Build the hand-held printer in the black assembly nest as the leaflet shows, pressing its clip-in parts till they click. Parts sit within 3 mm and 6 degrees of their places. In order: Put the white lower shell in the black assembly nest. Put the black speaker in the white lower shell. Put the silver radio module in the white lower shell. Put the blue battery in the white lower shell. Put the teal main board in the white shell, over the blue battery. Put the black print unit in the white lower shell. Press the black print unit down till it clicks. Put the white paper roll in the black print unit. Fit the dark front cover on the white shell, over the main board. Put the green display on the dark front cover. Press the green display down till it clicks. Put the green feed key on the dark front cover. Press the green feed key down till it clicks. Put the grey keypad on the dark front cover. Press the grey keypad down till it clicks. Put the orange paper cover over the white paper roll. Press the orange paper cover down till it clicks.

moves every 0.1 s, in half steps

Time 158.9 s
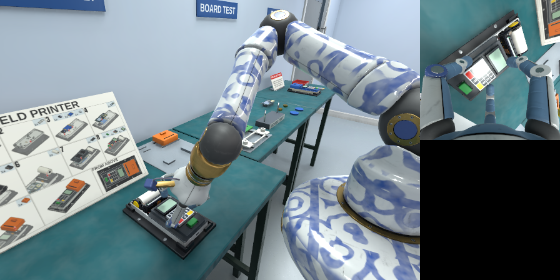C527 R483600360461587530518475595071t500456647i537522646m462522647e542503402

hold
hold
R500490500
R502482501
R506482508501500498500
R512488518e524490511
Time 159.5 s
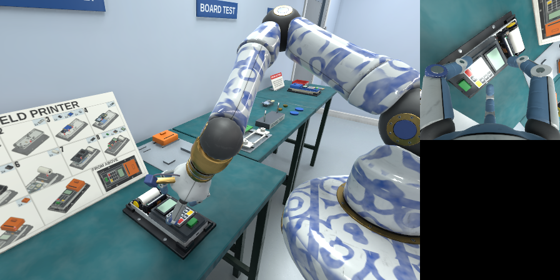C527 R483597360461587530518476595071t500456647i537522647m462522647e543500402

R521494530499500498500e540492519
R527498538497500497500e552490522
R521504530
R510508517
R504510507
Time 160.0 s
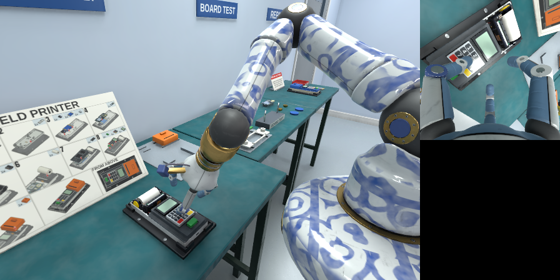C527 R488597368463588529518476596071t500456647i537522647m462522647e552499406

R501510502
R502514501
R502522501
R501526502t500498501
R503530505t500496501
